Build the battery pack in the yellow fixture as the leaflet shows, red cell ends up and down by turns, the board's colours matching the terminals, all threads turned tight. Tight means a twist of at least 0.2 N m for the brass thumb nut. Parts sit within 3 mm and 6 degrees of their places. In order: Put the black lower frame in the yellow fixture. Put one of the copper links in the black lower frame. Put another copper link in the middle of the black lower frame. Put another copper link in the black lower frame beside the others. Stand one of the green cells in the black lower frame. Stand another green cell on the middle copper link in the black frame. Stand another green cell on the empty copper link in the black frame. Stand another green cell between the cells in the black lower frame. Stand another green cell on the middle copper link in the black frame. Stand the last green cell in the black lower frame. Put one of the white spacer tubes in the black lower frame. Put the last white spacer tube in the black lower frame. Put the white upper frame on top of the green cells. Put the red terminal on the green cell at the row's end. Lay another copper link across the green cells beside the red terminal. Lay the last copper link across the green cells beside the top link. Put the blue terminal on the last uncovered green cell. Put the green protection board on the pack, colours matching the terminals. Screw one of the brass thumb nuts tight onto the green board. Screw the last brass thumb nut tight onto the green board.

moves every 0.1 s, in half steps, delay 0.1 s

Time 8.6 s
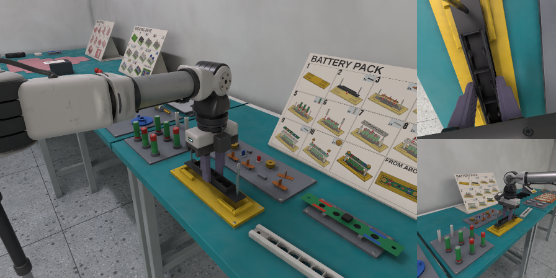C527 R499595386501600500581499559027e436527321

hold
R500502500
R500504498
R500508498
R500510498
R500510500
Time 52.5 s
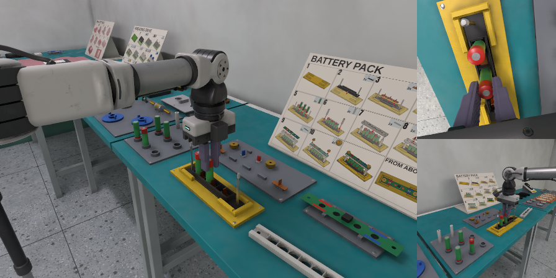C527 R498589388500600500581500559017e436524322

hold
hold
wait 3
R498482502
R493464505500500500508
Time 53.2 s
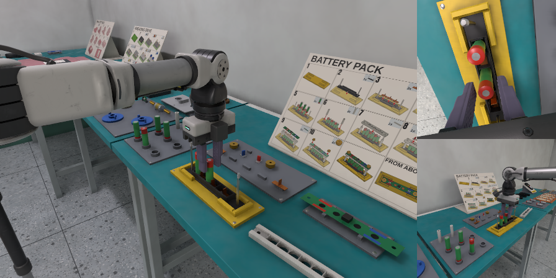C527 R498589388500600500581500559030e436524322

R475454524
R456454547
R438468568
R424484579500500500500
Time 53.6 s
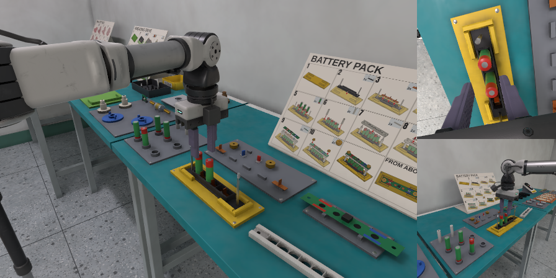C527 R493580393500600500581500559038e436518323

R419490582
R419490584
R419490584
R421490585
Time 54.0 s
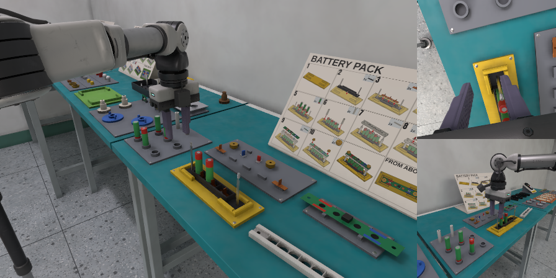C527 R476577411501600500581500559038e440514328

R421490583
R424490579
R429492572
R441496562
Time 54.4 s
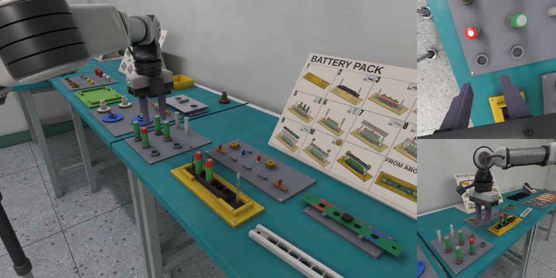C527 R459575429501600500581500559038e448509340

R461510541
R477524522
R490524510
R497514504
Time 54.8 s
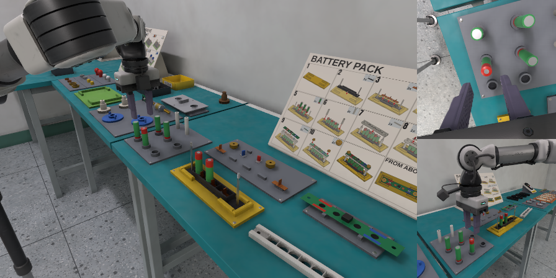C527 R449577439500600500581500559038e453508349

hold
hold
hold
R502514498
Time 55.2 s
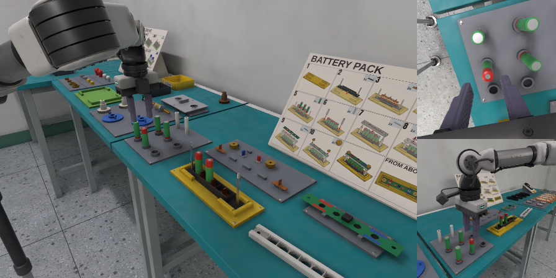C527 R449578439500600500581500559038e453509350

R504528499
R504536501
R502538500
R500538500
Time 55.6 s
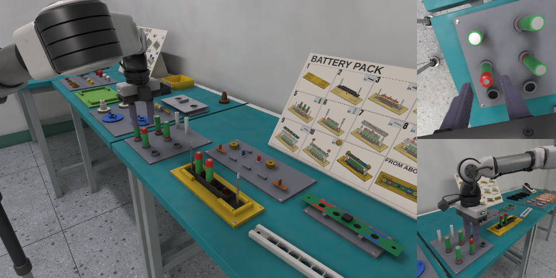C527 R449584439500600500581500559038e454511350

R500534500
R500522498
R500512500
hold
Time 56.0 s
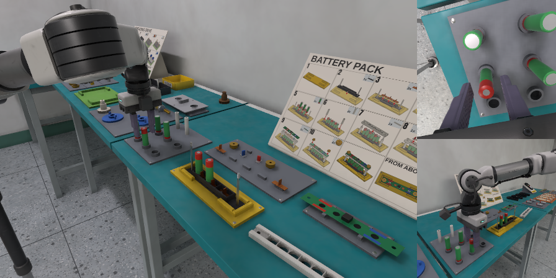C527 R449591439500600500581500559038e456514351

hold
R500500500500500500475
hold
hold
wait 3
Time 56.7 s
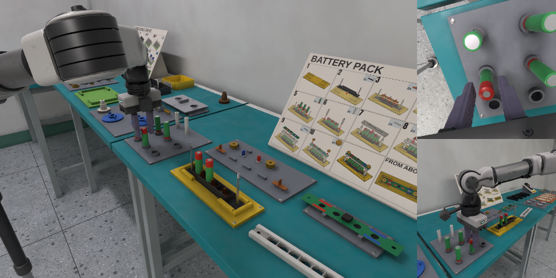C527 R449591439500600500581500559024e456514351

hold
hold
R500500500500500500495
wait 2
R500482500
R503462496
R511450474
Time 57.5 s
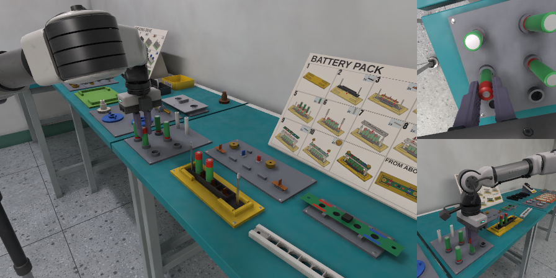C527 R449590439500600500581500559018e455514351

R520448447
R532458421
R541474402
R547482395498500500500
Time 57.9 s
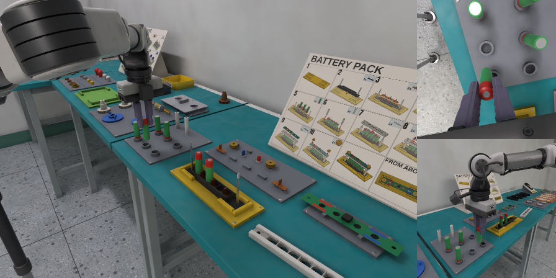C527 R454579429500600500581500559018e447510339

R551482396
R560482402
R569482407
R581480420
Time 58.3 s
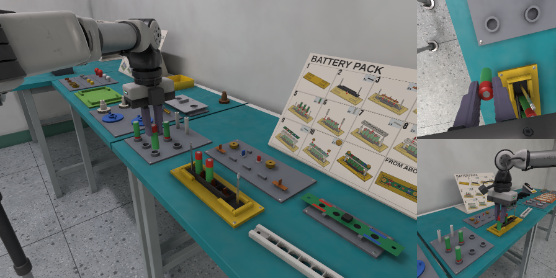C527 R465575406500600500581500559018e433512322

R589480430498500500500
R598482437
R602482444
R604484449
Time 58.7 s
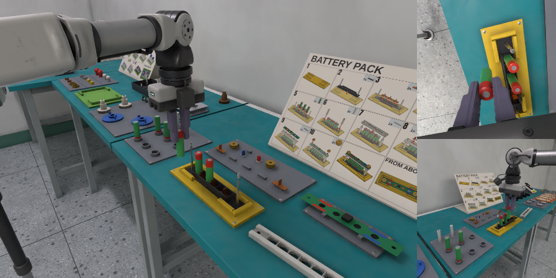C527 R484571390500600500581500559018e429514318

R599494454
R567528470
R533560488
R511564498
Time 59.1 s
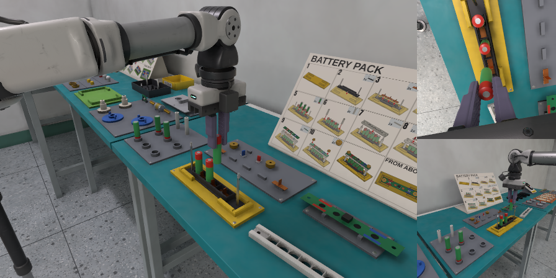C527 R503572380500600499581501559018e434516322

R504550501
R500532502
R499514504
R500504502
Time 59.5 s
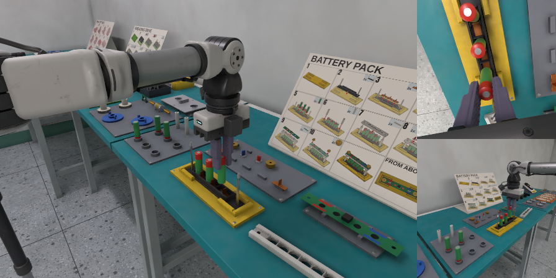C527 R504583379500600499581500559018e435521321

hold
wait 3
R500502500
R500506500
R500510500
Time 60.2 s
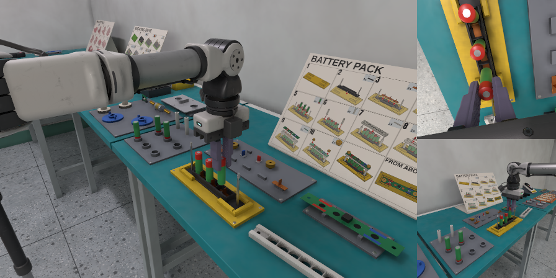C527 R504584379500600499581500559018e435522321

R500510500
R500510500
R500510500
R500510500
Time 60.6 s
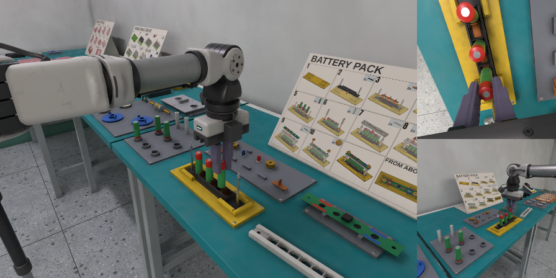C527 R504586379500600499581500559018e435523321

R500510500
R500510500
R500510500
R500510500
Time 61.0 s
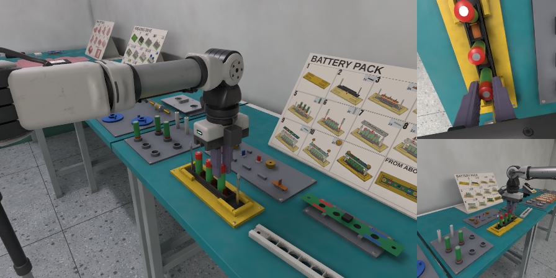C527 R504588379500600499581500559018e436524321

R500510500
R500506500
R500506500
hold
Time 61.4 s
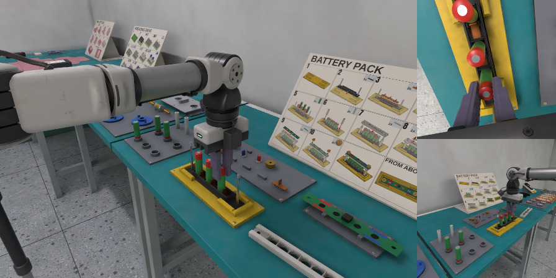C527 R504590379500600499581500559018e436525321

R500500500
hold
hold
hold
hold
hold
R500500500500500500513
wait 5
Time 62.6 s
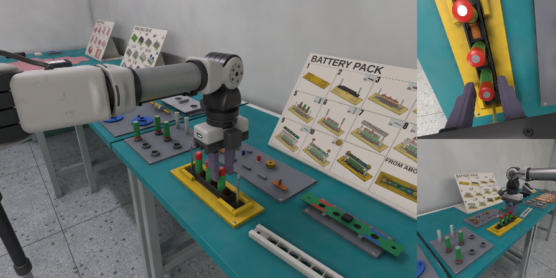C527 R504590379500600499581500559031e436525321

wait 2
R498480502
R494458509500500500508
R478452539
R460458572
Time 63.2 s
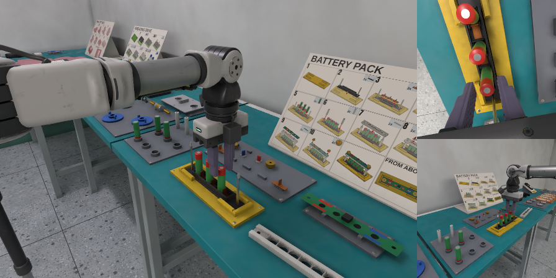C527 R504585380500600499581500559031e435522321

R445470595
R439482606
R438490612
R438490612
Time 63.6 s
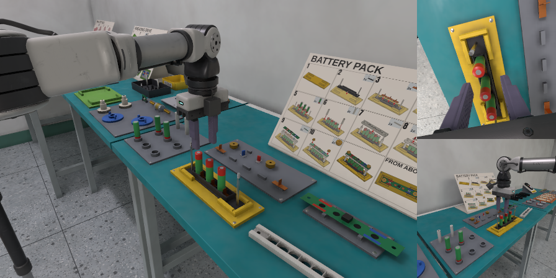C527 R493578399501600499581500559039e440517327

R436488612
R436488610
R436490610502500500500
R438490610
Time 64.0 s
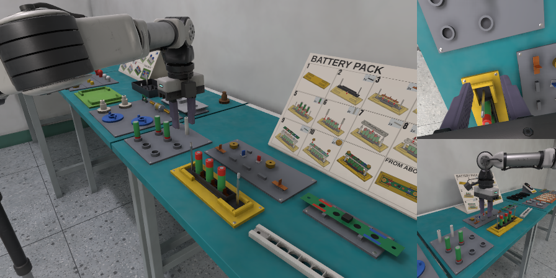C527 R479576424501600499581500559039e449513339

R444490601
R451494586
R466510559
R481524535502500502500
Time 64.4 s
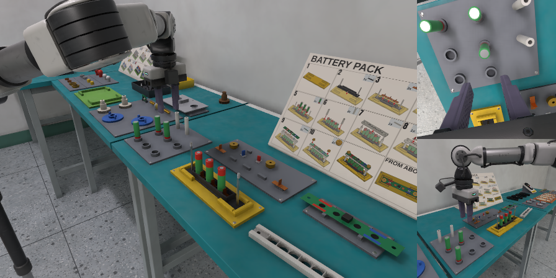C527 R467574446501600499581500559039e457510356

R493524515
R497514504
hold
hold
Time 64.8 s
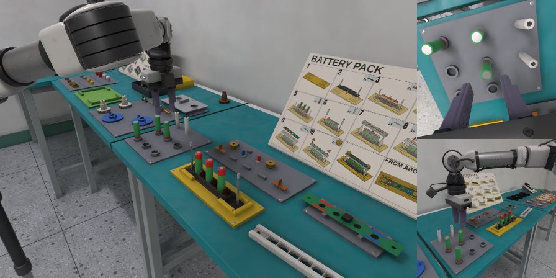C527 R464578450500600500581500559039e459512361

hold
R502514500
R502528500
R500536500
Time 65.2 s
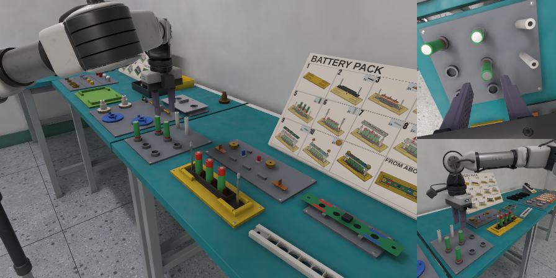C527 R464579450500600500581500559039e459513360

R500538500
R500538500
R502534500
R500524500
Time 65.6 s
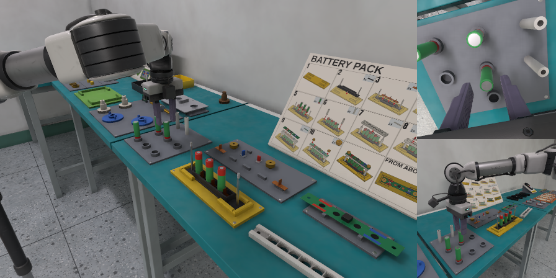C527 R464587450500600500581500559039e460516361

R500512500
hold
hold
R500500500500500498475
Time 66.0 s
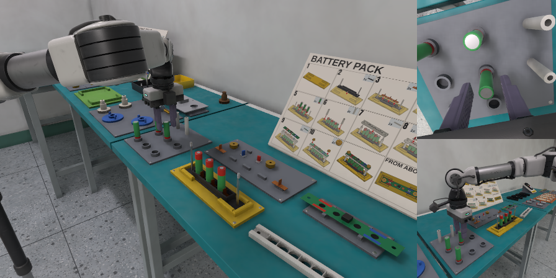C527 R464591450500600500581500559039e461518361

hold
R500500500500500500500
hold
hold
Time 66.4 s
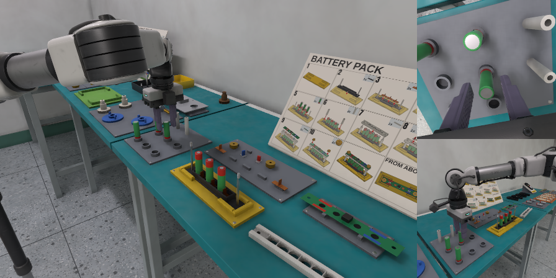C527 R464591450500600500581500559038e461518361

hold
hold
hold
R500500500500500500495
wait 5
R500482500
R503462496
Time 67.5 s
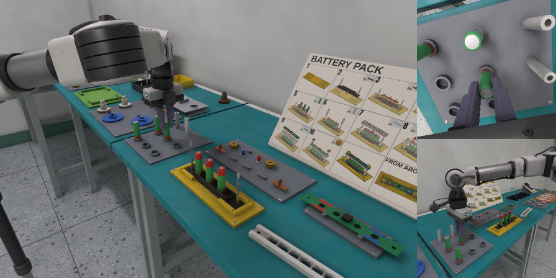C527 R464591450500600500581500559018e461518361

R510446478
R523440456
R538446428
R548458409
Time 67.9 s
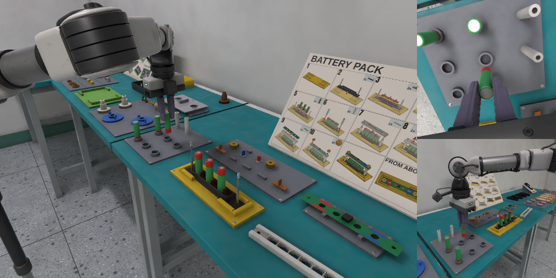C527 R467580445500600500581500559018e458513356

R551464402
R551466402
R552466400
R552466400
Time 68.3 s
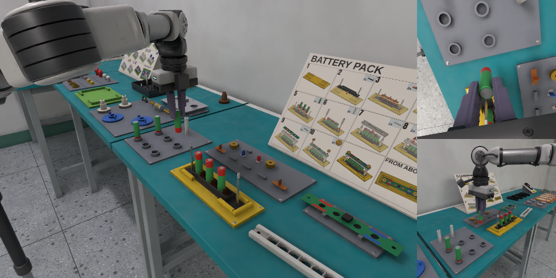C527 R478572425500600500581500559018e448511339

R551464402
R551470404
R548500411
R541534424
